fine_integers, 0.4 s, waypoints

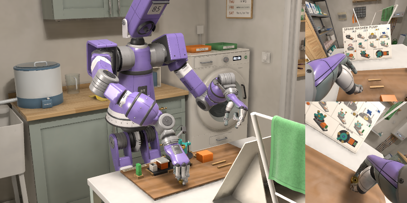R 582 -140 29, 0 1 -100, 99 -11 0, 11, tips 15 28 124, 15 64 126, 6 43 74, -10 41 65. L 484 193 163, 11 -46 -88, -97 -25 0, 23, tips 15 -20 125, 15 -73 126, 7 -43 74, -10 -40 66. Base. Camera 1665 -889 665, -84 49 -24, 51 86 -3
58172,-14036,2914,-23413,-20883,-60,1107,1525,2779,12449,1526,6424,12560,622,4347,7383,-984,4056,6524,48359,19310,16315,22035,-17050,5469,2282,1456,-2014,12466,1503,-7291,12552,652,-4300,7412,-984,-4024,6592,0,0,0

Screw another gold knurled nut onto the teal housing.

58158,-14036,4578,-23415,-20884,-65,0,1637,4014,12133,1702,5323,12244,629,4352,6862,-983,4059,6097,48355,19298,16335,22035,-17053,5473,2289,1470,-1993,12463,1498,-7274,12548,650,-4310,7433,-984,-4048,6540,4,1,0
